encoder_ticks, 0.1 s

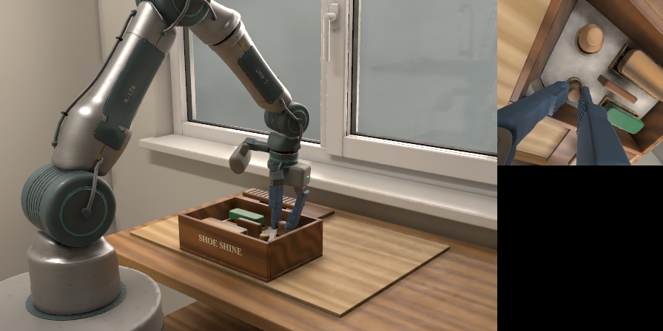R joints 7 29 110 8 43 -28, 533 -38 84, -1 9 -100, -26 96 9, 20. Torso joints 66. Base. Camera -485 -916 578, 70 67 -26, 68 -73 -2
2127,2376,3299,2135,2533,1734,20,66,0,0,2048

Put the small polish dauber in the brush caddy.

2128,2378,3299,2136,2533,1733,0,66,0,0,2048
